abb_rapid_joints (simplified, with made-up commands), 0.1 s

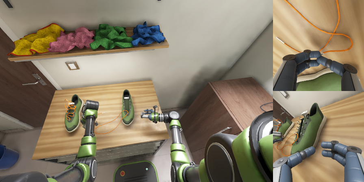R joints 17 -7 85 83 -93 27, 498 -123 961, 63 59 -50, 42 -80 -42, 13, tips 0 -16 129, 12 14 131, -12 14 131. L joints 0 6 86 -34 -111 -43, 497 296 918, 20 13 -97, -75 66 -7, 0, tips 0 5 128, 12 -4 131, -12 -3 130. Torso joints 788. Base. Camera 106 -11 1785, 59 -9 -80, -15 -99 0
T_ROB_R: MoveAbsJ [16.6,-7.0,84.7,82.8,-92.6,27.5], v10, fine, tool0;
T_ROB_R: g_MoveTo 13.2;
T_ROB_R: Set_thumb [0.0,-15.9,129.5];
T_ROB_R: Set_index [11.5,14.2,130.7];
T_ROB_R: Set_middle [-11.5,14.5,130.9];
T_ROB_L: MoveAbsJ [-0.1,6.4,86.4,-34.2,-111.5,-43.2], v10, fine, tool0;
T_ROB_L: g_MoveTo 0.0;
T_ROB_L: Set_thumb [0.0,4.6,128.3];
T_ROB_L: Set_index [11.5,-3.8,130.9];
T_ROB_L: Set_middle [-11.5,-3.3,130.0];
Set_torso [787.7];
Set_base [0.0,0.0,0.0];

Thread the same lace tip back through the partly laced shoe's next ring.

T_ROB_R: MoveAbsJ [16.6,-7.1,84.7,82.9,-92.6,27.5], v10, fine, tool0;
T_ROB_R: g_MoveTo 12.7;
T_ROB_R: Set_thumb [0.0,-16.0,129.4];
T_ROB_R: Set_index [11.5,14.3,130.6];
T_ROB_R: Set_middle [-11.5,14.6,130.8];
T_ROB_L: MoveAbsJ [-6.8,12.7,76.7,-39.7,-106.8,-63.4], v400, fine, tool0;
T_ROB_L: g_MoveTo 0.1;
T_ROB_L: Set_thumb [0.0,3.0,127.5];
T_ROB_L: Set_index [11.5,-0.7,128.7];
T_ROB_L: Set_middle [-11.5,-1.2,128.7];
Set_base [-0.2,0.0,0.0];
